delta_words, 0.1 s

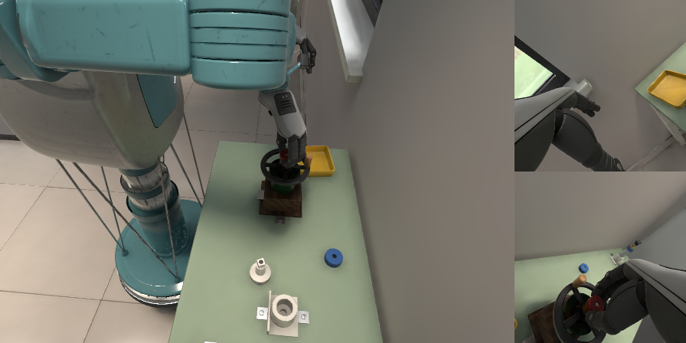R 70 433 442, 0 100 0, 35 0 -94, 19, tips 15 30 124, 24 64 124, 6 63 125. L 92 402 750, 0 100 0, -100 0 7, 96, tips 15 12 123, 21 -106 124, 4 -106 125. Base. Camera 1387, 2 74 67, 100 -2 0

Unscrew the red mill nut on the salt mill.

R right 2 near 1 ccw 21 close 15t502517495i499493498m500493498 L right 1 B500500500
